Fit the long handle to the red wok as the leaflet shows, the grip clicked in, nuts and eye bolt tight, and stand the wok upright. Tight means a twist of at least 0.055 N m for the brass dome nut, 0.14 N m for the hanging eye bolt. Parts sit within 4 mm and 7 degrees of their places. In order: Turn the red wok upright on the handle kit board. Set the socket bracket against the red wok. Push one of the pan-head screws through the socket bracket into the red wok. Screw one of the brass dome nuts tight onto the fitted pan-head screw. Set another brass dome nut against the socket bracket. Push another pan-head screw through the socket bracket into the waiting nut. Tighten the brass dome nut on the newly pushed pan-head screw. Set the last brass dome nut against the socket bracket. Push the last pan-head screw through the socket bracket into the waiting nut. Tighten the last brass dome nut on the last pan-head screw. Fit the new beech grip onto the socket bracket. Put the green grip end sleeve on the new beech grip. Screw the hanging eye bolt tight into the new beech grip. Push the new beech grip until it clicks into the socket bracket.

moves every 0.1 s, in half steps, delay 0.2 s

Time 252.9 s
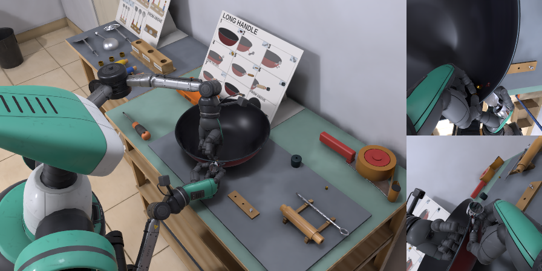C543 R488718451525504597597503475000t517535606i519555608m506544568r490541560l479541555e426751338 L486718451474537411474409469000t518463606i519445608m507457567r490460560l479460554e410681513

L499500499499500501500t500497498i500505497m500499498l500499498
Lt500496498i500506496r499499499
Lt500497498i500505497
Lt500498499i500503498m500499499
L500498500t500499500i500501500m499500500r501500500
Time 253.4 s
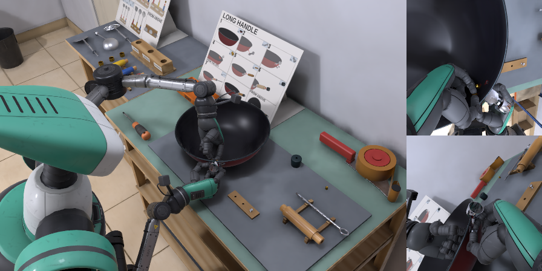C543 R488718451525504597597503475000t517535606i519555608m506544568r490541560l479541555e426751338 L486718451475537411465410472000t518464606i520445608m507456564r490459557l478458551e408681513

L501498501503498506500t500501500i500499500m500501501
L500498500509484536500i500498500m500501501
L499500499518470568500t500502500i500498500
L497500497524466584500t500503500i500497500r500501501l500500501e579476467
L499498499526466588500t500502500i500496500m500500503r500502502
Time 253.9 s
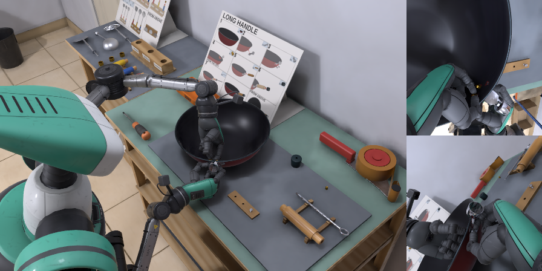C543 R488718451525504597597503475000t517535606i519555608m506544568r490541560l479541555e426751338 L486718452475537410476408469000t518465606i519444608m507456564r491459557l478458551e410681512

L499496499524464590500i499497500m500500506r499501506l501503503
L499498499523466583500t500500501m500500506l500502503
L499498499515480551500m500500506r500500504l501503504
L499498499505494520500m500500505r500500502
Lr500500502l501501503
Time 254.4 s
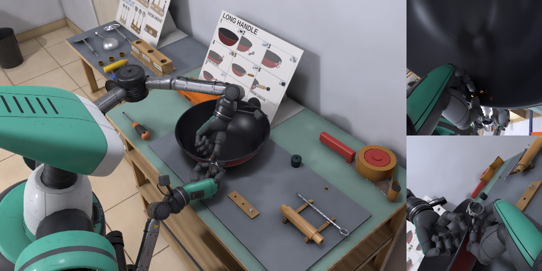C543 R488718451525504597597503475000t517535606i519555608m506544568r490541560l479541555e426751338 L486717451475537410557431456004t518467606i519440608m507457569r490460562l479461554e430677502

Lr500500502
L500500500r500500502
Lt499496500i500505500l500499502
Lt499495500
L497500500t500496500i501505500
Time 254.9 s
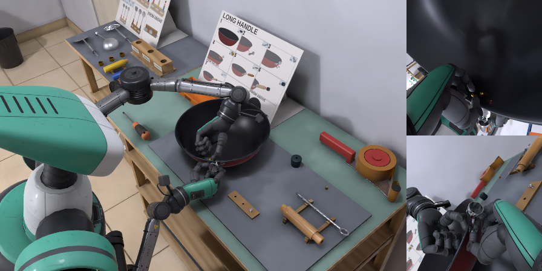C543 R488718451525504597597503475000t517535606i519555608m506544568r490541560l479541555e426751338 L486717451474537411564437456004t518467607i518439608m507457574r490460565l479462558e432677501

Lt500502499i500501499
Lt501499498i501503498m500500499
Lt501495496i501506496m500500497r500500498l500500498
Lt501491495i501508495r500500497l501500497
Li501507496m500500497
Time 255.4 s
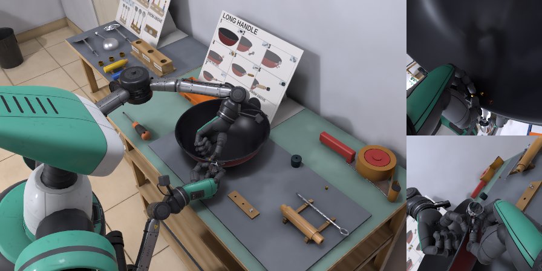C543 R488718451525504597597503475000t517535606i519555608m506544568r490541560l479541555e426751338 L486717451474537411564437456000t517465606i519444608m507457573r490460566l479461559e432678501

Lt501491495i501508496m500500497r500500497l501499497
Lm500500497r500500497
R500498500 Lm500500497l500500498
Lm500500497r500500497l500500498
L500500500498504486500
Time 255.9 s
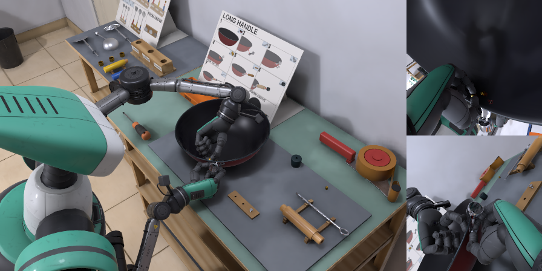C543 R488718451525504597597503475000t517535607i519555608m506544568r490541560l479541555e426751338 L486717451474537411564437456000t517464606i519445607m507456568r491460561l479460555e432678501

L500500500487518454500m500500497r500499497l500499498
L499500501480532426500e441498539
L499500501476536413500
L500498500476536410500m500499498r499499499l500499499
L501500501477536412500
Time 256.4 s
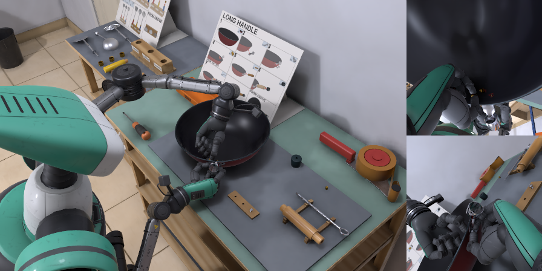C543 R488718451525504597597503475000t517535606i519555608m506544568r490541560l479541555e426751338 L486718451475537411528414457000t518464606i519445607m507456564r491460557l479460552e425678505

L501498501480530426500
L500498500489516459500r500498499l500499499
hold
hold
L500498500t501493496i502507496
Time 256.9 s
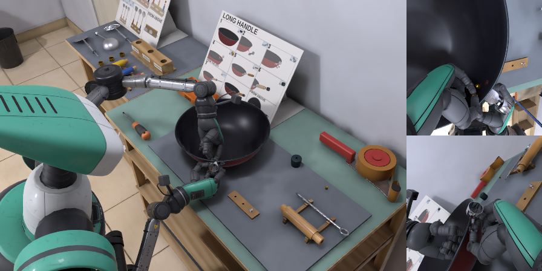C543 R488718451525504597597503475000t517535606i519555607m506544568r490541560l479541555e426751338 L486718451475537411465410472000t518464606i519445608m507455563r490458556l478458551e408682513

L500498503503498506500t500497499i500503499
L499498501509486536500t500501500i500499500e531484490
L499498499518472568500
L499498496524464584500t500502500i500498500
L497500497526464588500t500503501i500497500
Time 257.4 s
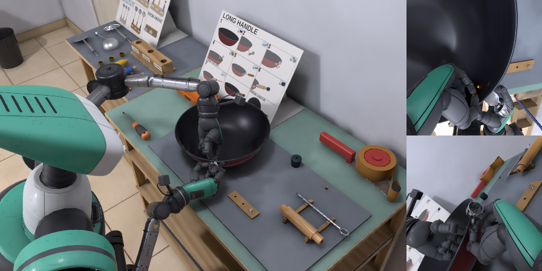C543 R488718451525504597597503475000t517535606i519555607m506544568r490541560l479541555e426750338 L486718452475537410484407467000t518464606i519445608m507455563r490457556l478458551e410680512

L499498499524464590500
L499498499523466583500t500501500
L499498499515480551500t500499500i499498500m500501505r500500503l500500503
L499498499505494520500t500499500m500502507r500501504l501502505
Lm499501509r500502507l501503506
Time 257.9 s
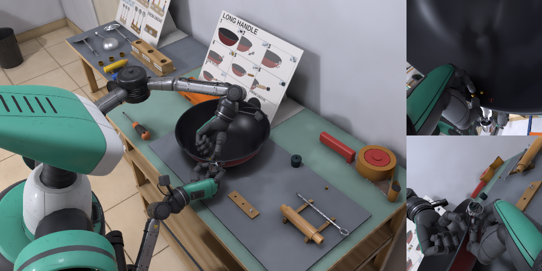C543 R488718451525504597597503475000t517535606i519555608m506544568r490541560l479541555e425750338 L486717451476538411561434456004t518467606i519441608m507455563r490457556l478458551e429678502

Li500499500m499500506r500501504l500501503
Lm500499504r500499503l500500502
L500500500t500496500i501505500m500499503r500501504l500501503
Lt500495500
L497500500t500496500i501505500
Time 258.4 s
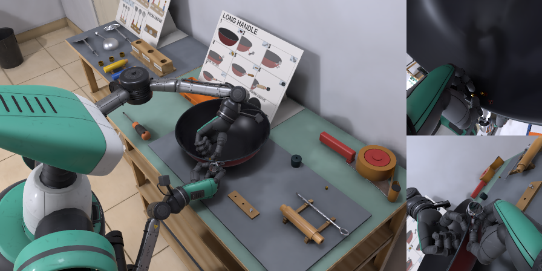C543 R488718451525504597597503475000t517535606i519555608m506544568r490541560l479541555e425750338 L486717451475537411564437456003t518466606i518439608m506457573r490458563l478460557e432678501

Lt500502500i500501500
Rt501503498i500499500 Lt500499498i500503498m500500499r500500499
Lt501495496i501506496m500500497r500500497l501499498
Lt501491495i501508495
Lm500500497r500500497l501499497
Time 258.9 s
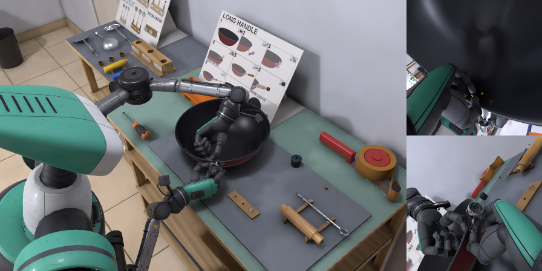C543 R488718451525504597597503475000t517535606i519554608m506544568r490541560l479541555e425750338 L486717451475537411564437456000t518465606i519444608m506456574r490460566l478461559e431678501

Lt501491496i501507497m500500497r500500497
Lm500500497r500500497l500500498
Lm500500497r500500497l500500498
Lt500490495i501507496m500500497r500500497l500500498
L500500500496506487500t500492496i501505497m500500497l500499498e488492508
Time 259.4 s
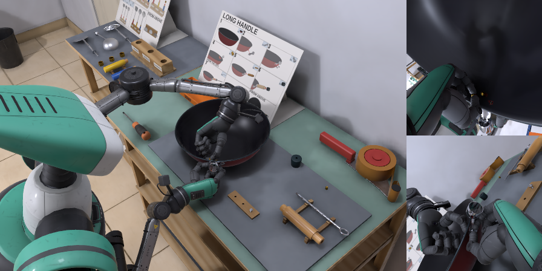C543 R488718451525504597597503475000t517535606i519554608m506544568r490541560l479541555e425750338 L486717451475537411564437456000t518464606i519446607m506456569r490460561l479460556e431678501

L500500500487518454500t500495498i501503499m500500497r500499497l500499498
L499500501480530426500t500496498m500500497l500499498
L499498501476536413500t500495497i501504498m500499498l500499498
L499500501476536410500t500494497i501505498m500499498r499499499
L500500500476536410500t500493496i501506497e417514537
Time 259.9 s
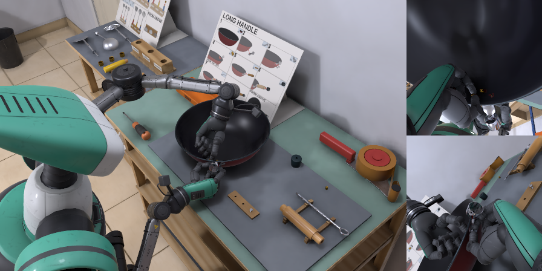C543 R488718451525504597597503475000t517535606i519554608m506544568r490541560l479541555e426751338 L486718451475537411528414457000t519463606i519446608m506456564r490459557l478459552e425678505

L500498500481530424500t500492495i501507496r499498499
L500498500489516459500t499491495i501508496
Li501508495
L499498499
hold
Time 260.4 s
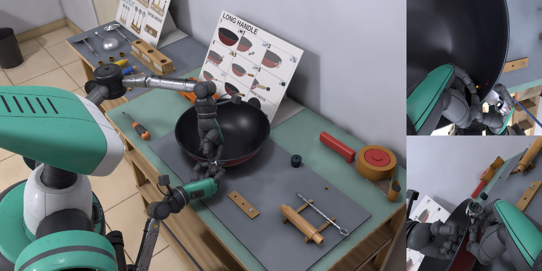C543 R488718451525504597597503475000t518535606i519554608m506544568r490541560l479541555e426751338 L486718452475537411466410473000t519463606i520446608m506455563r490457556l478458551e408681513

Lt500495497i500505497
Rt500504498 L499496501t500499500i500501500
Rt500505498i500498499 L500496503504494513500t500501500i500499500
Rm500500499r500501499l500500499 L499498501513482546500t500502500i500499500
Rt500503498 L497500497520470574500t500502499i500498499
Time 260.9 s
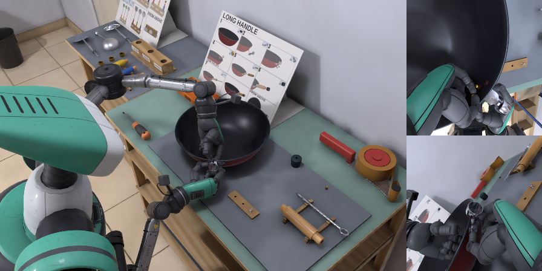C543 R488718451525504597597503475000t518535606i519554608m506544568r490541560l479541555e426751338 L486718452475537411467410472000t519463607i520445608m506455563r490457556l478458551e407681513

Ri500498500 L499500496524464587500t500503500i500497500
Rm500500501 L497498497526464588500t500503500i500497500e579482459
Rr500499501l500500501 L499498499526464588500t500502500
L499498499520470574500t499500500i500498500m500501504r500501504l501502502
L499500499511484541500i499499500m500502507l500501503
